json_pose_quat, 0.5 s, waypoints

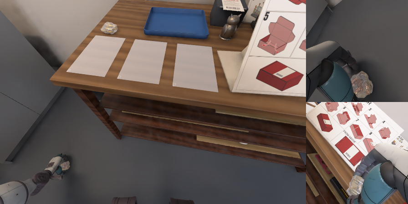R 348 -610 858, 30 -1 -96, 90 32 28, 45, tips 21 23 153, 30 85 155, 6 92 154. L 368 681 22, -3 8 -100, -95 -32 1, 83, tips 21 -6 153, 30 -109 155, 6 -110 155. Base. Camera 299 2 1051, 54 2 -84, 3 -100 0
{"right": {"position": [0.348, -0.610, 0.858], "rotation": [0.125, 0.576, 0.804, 0.083], "gripper": 0.045, "thumb": [0.021, 0.023, 0.153], "index": [0.030, 0.085, 0.155], "middle": [0.006, 0.092, 0.154]}, "left": {"position": [0.368, 0.681, 0.022], "rotation": [0.023, -0.813, 0.581, 0.037], "gripper": 0.083, "thumb": [0.021, -0.006, 0.153], "index": [0.030, -0.109, 0.155], "middle": [0.006, -0.110, 0.155]}, "base": [0.000, 0.000, 0.000]}

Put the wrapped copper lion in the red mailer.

{"right": {"gripper": 0.030, "thumb": [0.022, 0.040, 0.151], "index": [0.030, 0.076, 0.152], "middle": [0.006, 0.085, 0.152]}, "left": {"gripper": 0.068, "thumb": [0.021, -0.013, 0.153], "index": [0.030, -0.100, 0.155], "middle": [0.006, -0.100, 0.155]}}
